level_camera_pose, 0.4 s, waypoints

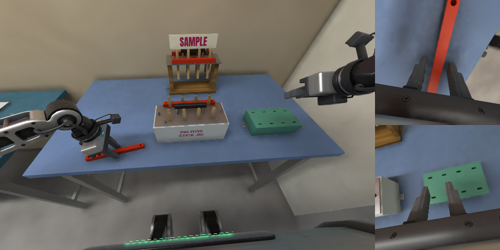R 334 237 323, -5 76 64, 100 0 7, 28. L -272 428 231, 17 98 5, 27 0 -96, 35. Base. Head -4 50. Camera 444, 0 76 64, 100 0 0
R583559331495576564600500507028 L432607308517598505527500404035 B500500500 E500500

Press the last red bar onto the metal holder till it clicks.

L432606308517598505527500404000
